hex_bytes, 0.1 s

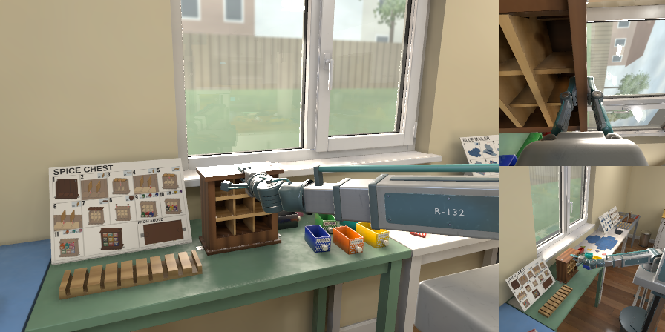R -20 268 1044, -35 -1 94, 0 -100 -2, 13. Base. Camera 1318, 0 23 97, 100 0 0

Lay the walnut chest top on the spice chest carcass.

7FF7F48008077FF80BBBB800800800
